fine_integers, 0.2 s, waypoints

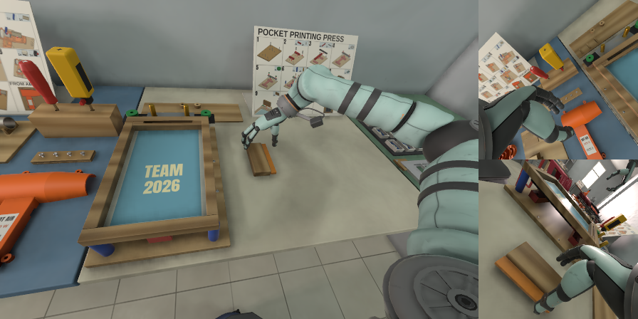R 528 -303 897, 0 0 -100, 26 97 0, 76, tips 13 -5 105, 20 84 106, 6 83 105. L 604 189 1112, -47 0 -88, -88 0 47, 34, tips 13 -16 104, 20 -63 106, 5 -63 106. Base. Head -26 33. Camera 211 -40 1251, 58 -36 -73, -42 -90 11
52816,-30341,89705,4106,31134,-20,7620,1255,-522,10476,1981,8394,10554,565,8323,10518,60409,18886,111205,19454,-19482,-4898,3376,1262,-1622,10439,2000,-6255,10572,538,-6263,10577,0,0,0,-4518,5819

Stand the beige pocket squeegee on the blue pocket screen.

52757,-30334,89430,4109,31134,-15,7598,1262,-518,10478,1972,8317,10543,561,8344,10517,60405,18882,111205,19450,-19485,-4898,3388,1275,-1597,10441,1998,-6176,10570,541,-6268,10573,7,16,1,-4488,5814
